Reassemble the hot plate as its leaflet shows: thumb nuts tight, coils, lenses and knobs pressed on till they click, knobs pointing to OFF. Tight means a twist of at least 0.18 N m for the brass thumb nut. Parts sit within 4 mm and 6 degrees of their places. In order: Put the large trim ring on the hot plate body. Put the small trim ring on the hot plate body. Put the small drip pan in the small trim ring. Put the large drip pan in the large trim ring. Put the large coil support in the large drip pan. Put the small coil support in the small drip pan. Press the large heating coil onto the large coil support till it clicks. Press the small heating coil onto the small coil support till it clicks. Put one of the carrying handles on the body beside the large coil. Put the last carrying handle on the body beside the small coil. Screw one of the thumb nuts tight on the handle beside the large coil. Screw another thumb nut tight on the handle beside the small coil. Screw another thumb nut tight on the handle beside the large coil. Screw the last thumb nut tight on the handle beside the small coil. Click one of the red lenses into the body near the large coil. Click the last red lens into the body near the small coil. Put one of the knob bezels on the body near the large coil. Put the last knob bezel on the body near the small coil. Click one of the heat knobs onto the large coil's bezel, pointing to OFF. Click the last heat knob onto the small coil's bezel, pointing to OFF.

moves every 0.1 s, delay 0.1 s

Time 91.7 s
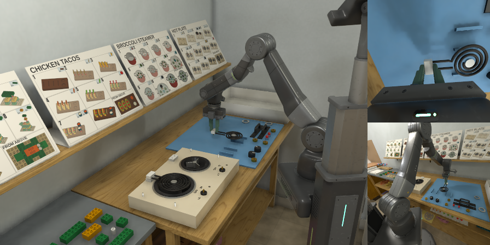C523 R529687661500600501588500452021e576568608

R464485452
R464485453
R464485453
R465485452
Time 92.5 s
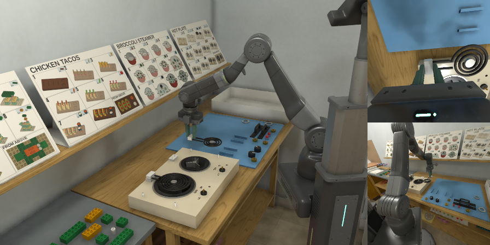C523 R500676622500600501588500452021e569565587

R469489459
R472492464
R476495468
R481500475
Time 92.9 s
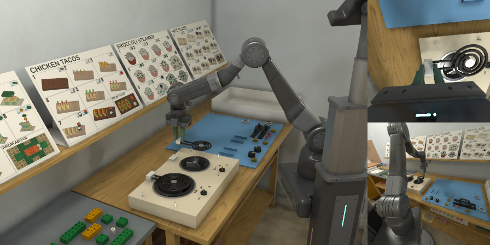C523 R486672603500600500588500453021e563568577

R486505481
R490509487
R494512491
R498511496
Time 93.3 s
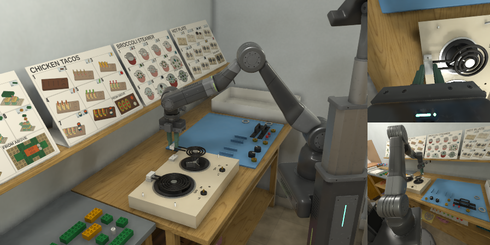C523 R481676596500600500588500453021e559572574

R500509499
R501505500
hold
hold
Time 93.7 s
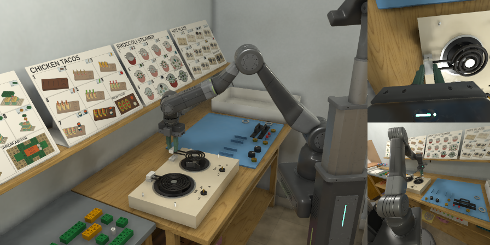C523 R480678596500600500588500453021e558573574

hold
hold
R501499501
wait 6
R502504501
R502510501
R501513501
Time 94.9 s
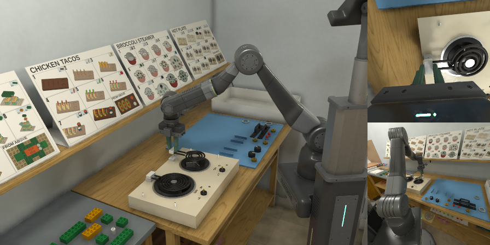C523 R481680596500600500588500453021e558573575

R501511500
R501509500
R501506500
R501503500
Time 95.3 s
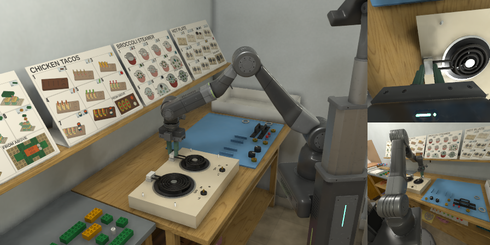C523 R480685596500600500588500453021e555575575

hold
hold
R501500500501500500513
hold
hold
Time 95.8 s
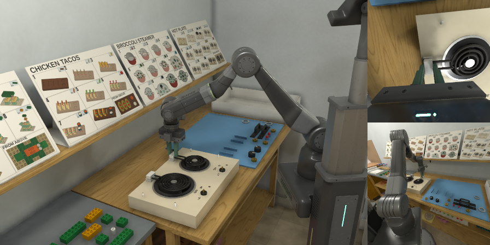C523 R480685596500600500588500453021e555576575

hold
hold
hold
R503490499
R508482497500500500485
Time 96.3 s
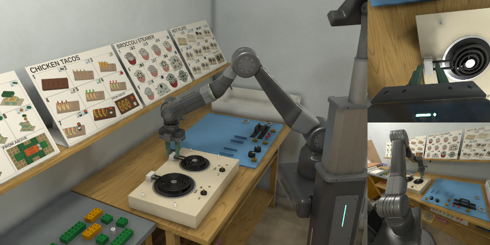C523 R481685596501600501588500453034e555576575

R522484489
R535493482500500500474
R542498478
R542500478499500500481
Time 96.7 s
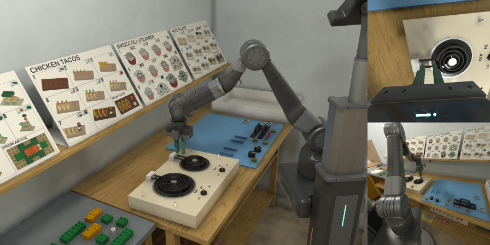C523 R494680590500600501588500453006e566566571

R534505482
R524510488
R513514494500500500500
R505514498
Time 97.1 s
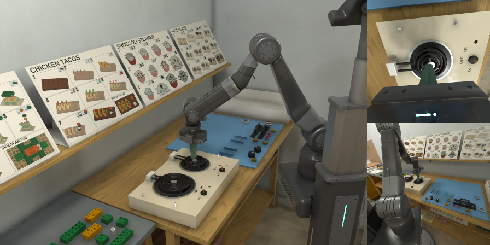C523 R504683584500600500588500453000e571562569

R501512500
R501511500
R501514500
R501516500
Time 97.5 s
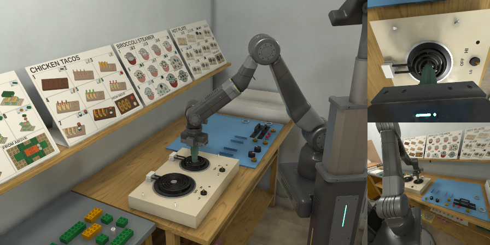C523 R504685584499600500588501453000e570563569

hold
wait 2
R501507500
R502499502
R509490508
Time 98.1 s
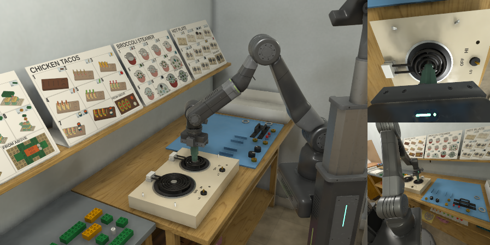C523 R504685584500600500588500453000e570563569

R519483517500500500510
R531485529500500500507
R540493539500500500508
R543498544
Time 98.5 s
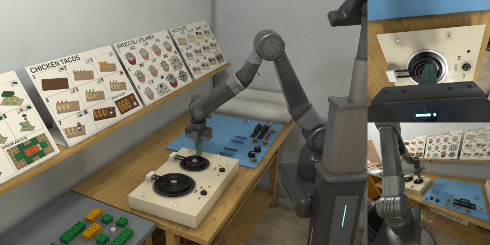C523 R512681591500600500588500453004e577559572

R544500544
R544500543500500500505
R544500543501500500508
R544500543
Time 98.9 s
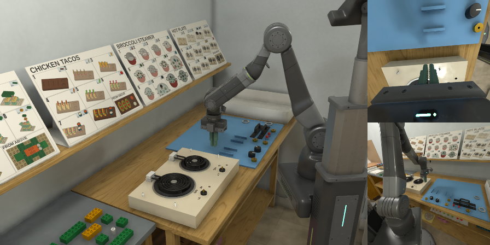C523 R532680613500600499588500453004e588554582

R544499543500500500510
R544499543
R545500543501500499503
R544500543
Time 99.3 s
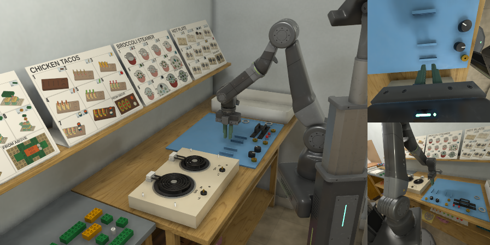C523 R550680631499600499588500453017e596552590

R544500543
R544500543
R544500544500500500505
R544500544
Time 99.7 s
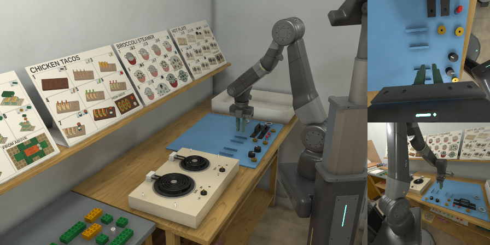C523 R566680648500600500588500453017e600552597

R544500543
R542499540
R538499538501500499504
R534500534
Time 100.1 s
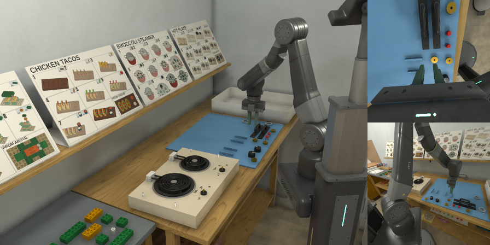C523 R586680668499600499588500453026e607554610

R530500530
R526501525
R522503521
R517506516
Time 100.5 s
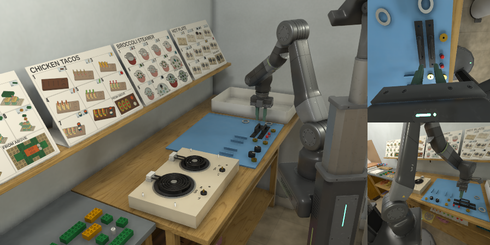C523 R598681681500600500588500453026e610557618

R513507512501500500503
R507508506
R503508502
R501505500
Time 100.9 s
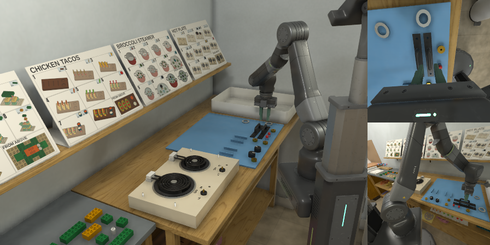C523 R603684685500600500588500453026e611559621

hold
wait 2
R500500499
hold
hold
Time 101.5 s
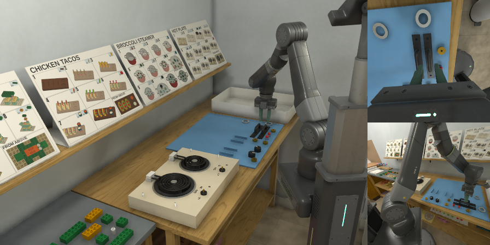C523 R603686686500600500588500453029e611560622

hold
hold
hold
R500499498
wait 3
R501508498
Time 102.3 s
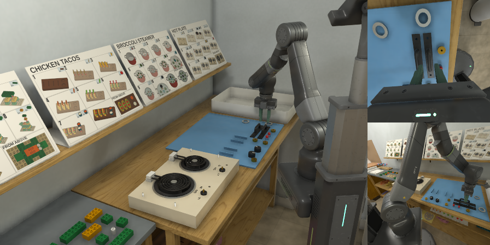C523 R603686685500600500588500453029e611559622

R501517498499500500500
R501521499
R501519499
R501516498
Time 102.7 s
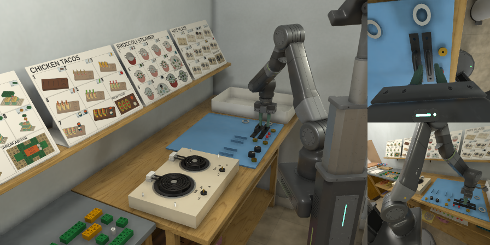C523 R603693685500600499588500453029e609562626

R500512498
R500506499
hold
hold
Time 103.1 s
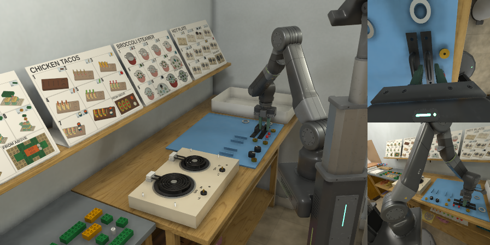C523 R603697685500600499588500453029e608565629

R501499500501500500471
hold
R500500499
hold
hold
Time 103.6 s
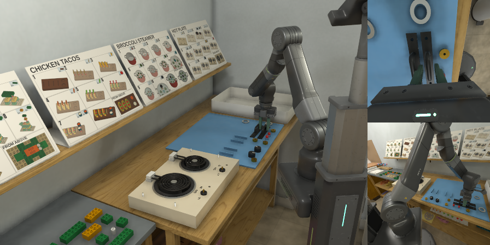C523 R603697685500600500588500453023e608565629

hold
hold
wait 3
R501490499
R500480499
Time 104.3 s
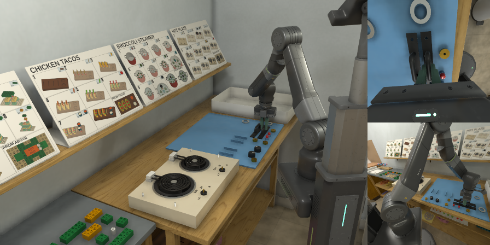C523 R603696685500600500588500453011e608564628

R498471497
R495469493500499500500
R486471481499496500500
R476477469499492500500
